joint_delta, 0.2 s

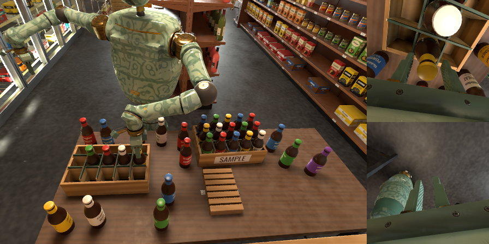R joints 74 101 -88 84 122 -88 29, 264 -665 261, -1 1 -100, -35 -94 0, 20. L joints 82 43 -102 103 102 -87 33, 432 206 181, 0 0 -100, -82 -57 0, 52. Torso joints 436. Base. Camera 906 602 898, -70 -27 -66, -42 91 6

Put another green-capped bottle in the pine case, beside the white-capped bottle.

R500500500501500500500500 L532512505518537473508500 B500500500
